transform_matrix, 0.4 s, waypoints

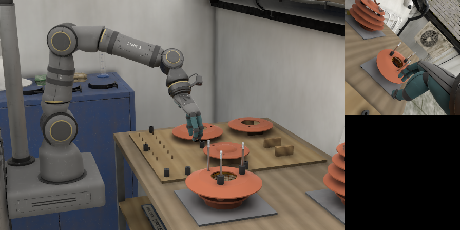R 412 -226 153, 7 0 -100, 4 -100 0, 32, tips 12 17 105, 20 62 106, 5 62 106. Base. Camera -35 -1578 628, 26 92 -28, 96 -28 -1
matrix: 0.996 0.044 0.075 0.412 0.044 -0.999 0.004 -0.226 0.075 -0.001 -0.997 0.153; gripper: 0.032; thumb: 0.012 0.017 0.105; index: 0.020 0.062 0.106; middle: 0.005 0.062 0.106
base: 0.000 0.000 0.000

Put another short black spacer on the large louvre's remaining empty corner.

matrix: 1.000 -0.001 0.003 0.410 -0.001 -1.000 -0.003 -0.169 0.003 0.003 -1.000 0.063; gripper: 0.033
